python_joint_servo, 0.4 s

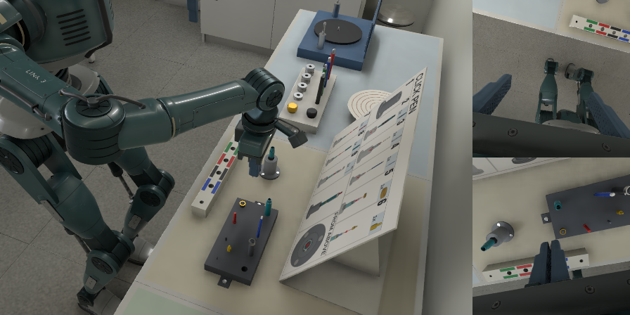R joints 86 20 -94 76 -92 83 -124, 530 -77 130, 0 1 -100, 0 -100 -1, 3. L joints 116 53 -85 129 -61 100 -101, 305 178 338, 0 0 -100, 0 -100 0, 110. Torso joints 419. Base. Camera 696 -703 803, -22 67 -70, 94 35 4
right.servo_j([1.501, 0.346, -1.642, 1.320, -1.603, 1.453, -2.166])
right.gripper.move(0.003)
left.servo_j([2.025, 0.919, -1.477, 2.244, -1.066, 1.742, -1.757])
left.gripper.move(0.110)
torso.move(0.419)
base.move(0.000, 0.000, 0.000)

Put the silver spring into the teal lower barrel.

right.servo_j([1.511, 0.049, -1.635, 1.049, -1.582, 1.470, -2.141])
right.gripper.move(0.000)
left.servo_j([2.029, 0.918, -1.474, 2.239, -1.060, 1.746, -1.758])
torso.move(0.416)
